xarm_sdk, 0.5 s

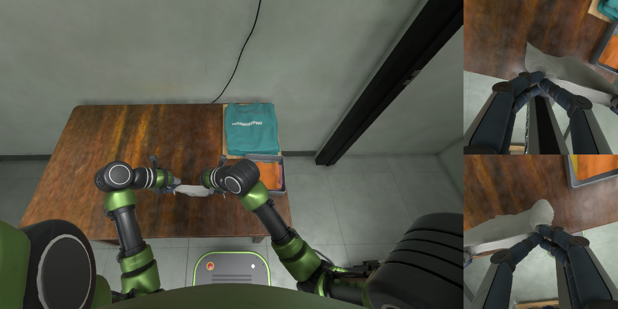R 371 58 296, 18 7 -98, -21 -97 -11, 0, tips 0 -7 146, 12 6 147, -12 4 147. L 372 216 296, 18 -7 -98, 21 -97 10, 0, tips 0 7 145, 12 -5 147, -12 -4 147. Base. Head 0 60. Camera 97 -1 1005, 50 0 -87, 0 -100 0
right.set_servo_cartesian([371.0, 58.5, 296.2, -173.9, -9.0, -13.3])
right.set_gripper_position(0)
right.move_thumb(0.0, -6.6, 146.0)
right.move_index(11.5, 5.6, 147.2)
right.move_middle(-11.5, 4.4, 147.2)
left.set_servo_cartesian([372.1, 215.8, 296.0, 173.9, -9.4, 13.1])
left.set_gripper_position(0)
left.move_thumb(0.0, 6.8, 145.2)
left.move_index(11.5, -4.7, 146.7)
left.move_middle(-11.5, -3.7, 146.9)
base.move(0.0, 0.0, 0.0)
head.move(0.0, 60.1)

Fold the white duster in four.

right.set_servo_cartesian([372.7, 61.2, 295.7, -174.0, -9.0, -13.3])
right.move_thumb(0.0, 6.1, 140.1)
right.move_index(11.5, -4.4, 143.1)
right.move_middle(-11.5, -5.5, 143.0)
left.set_servo_cartesian([373.7, 218.2, 295.0, 173.9, -9.3, 13.1])
left.move_thumb(0.0, -5.0, 139.7)
left.move_index(11.5, 4.0, 142.8)
left.move_middle(-11.5, 6.4, 142.3)
base.move(-0.2, -0.5, 0.0)
head.move(0.1, 60.1)
